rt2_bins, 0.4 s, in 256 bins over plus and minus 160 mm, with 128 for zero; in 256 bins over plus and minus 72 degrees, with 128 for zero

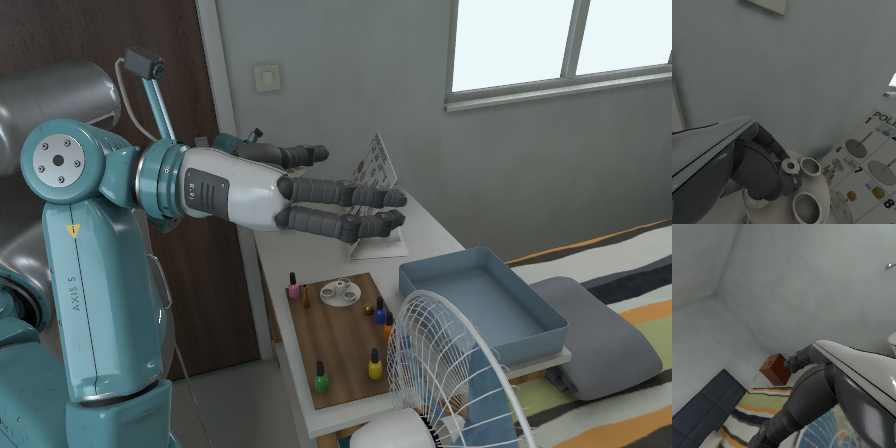R 521 -299 641, 86 48 -18, 48 -87 -6, 96, tips 15 -12 123, 21 106 124, 4 106 125. L 346 780 223, 76 7 -64, 9 -100 0, 10, tips 16 -29 124, 16 -65 125, 7 -45 62. Base. Camera 507 -663 805, 0 87 -50, 100 -3 -5

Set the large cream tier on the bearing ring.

0 128 128 128 128 128 128 0 128 128 128 128 128 128 128 128 128 128 128 120 128 128 128 255 128 128 128 128 128 128 128 128 128 128 128 128
